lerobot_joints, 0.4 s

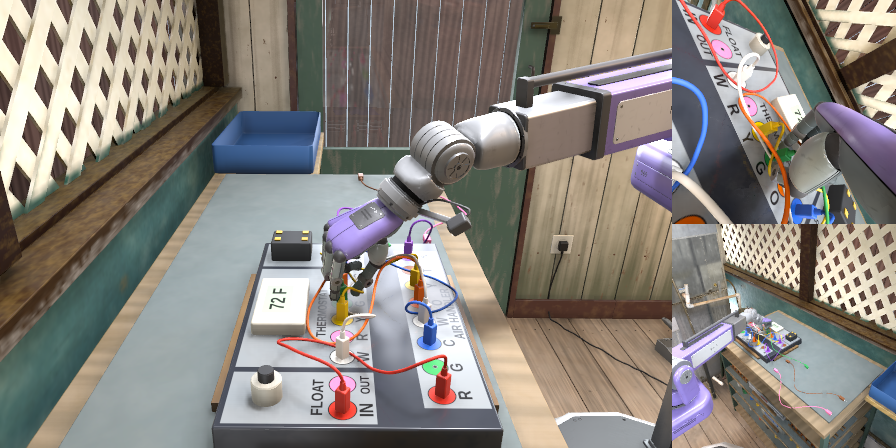R joints -22 84 100 -14 -44 0, 708 241 74, 14 -19 -97, 91 41 5, 2, tips 16 34 121, 16 66 123, 7 34 81, -8 30 74, -18 31 67. Torso joints 686. Base. Camera 738 908 467, -2 -92 -40, -100 2 0
{"j1.pos": -22.3, "j2.pos": 84.2, "j3.pos": 99.9, "j4.pos": -13.5, "j5.pos": -44.0, "j6.pos": 0.3, "grip.pos": 2, "thumb_x.pos": 15.6, "thumb_y.pos": 33.7, "thumb_z.pos": 120.9, "index_x.pos": 15.6, "index_y.pos": 66.4, "index_z.pos": 122.7, "middle_x.pos": 6.7, "middle_y.pos": 34.1, "middle_z.pos": 81.0, "ring_x.pos": -8.1, "ring_y.pos": 30.3, "ring_z.pos": 73.5, "little_x.pos": -18.0, "little_y.pos": 31.1, "little_z.pos": 67.1, "t1.pos": 686.3, "forward.pos": 0.0, "left.pos": 0.0, "turn_left.pos": 0.0}

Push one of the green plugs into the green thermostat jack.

{"j1.pos": -22.3, "j2.pos": 84.6, "j3.pos": 99.1, "j4.pos": -13.5, "j5.pos": -44.4, "j6.pos": 0.2, "grip.pos": 14, "thumb_x.pos": 15.1, "thumb_y.pos": 23.8, "thumb_z.pos": 121.9, "index_x.pos": 15.6, "index_y.pos": 65.7, "index_z.pos": 122.6, "middle_x.pos": 5.8, "middle_y.pos": 37.9, "middle_z.pos": 89.3, "ring_x.pos": -9.0, "ring_y.pos": 32.6, "ring_z.pos": 81.6, "little_x.pos": -17.5, "little_y.pos": 32.6, "little_z.pos": 70.6, "t1.pos": 686.2, "forward.pos": -0.1, "left.pos": -0.1, "turn_left.pos": 0.0}
